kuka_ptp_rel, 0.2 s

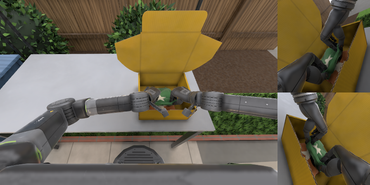R joints 78 68 -111 127 23 -34 59, 384 -193 92, 13 7 -99, 82 56 15, 2, tips 16 34 125, 22 52 126, 1 50 127, -13 47 122, -28 49 109. L joints 50 16 -80 113 14 -76 57, 385 -86 92, 13 -7 -99, -83 54 -15, 2, tips 16 -35 125, 22 -52 126, 3 -51 126, -13 -47 121, -28 -49 109. Torso joints 331. Base. Head 0 54. Camera 72 -2 631, 57 0 -82, 0 -100 0

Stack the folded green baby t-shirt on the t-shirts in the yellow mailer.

R: PTP_REL {A1 1.42, A2 -0.74, A3 -1.32, A4 -0.94, A5 4.35, A6 0.45, A7 -2.51}
R: GRIP(0.0)
L: PTP_REL {A1 0.10, A2 -0.21, A3 0.52, A4 -0.97, A5 3.05, A6 0.08, A7 -0.92}
L: GRIP(0.0)
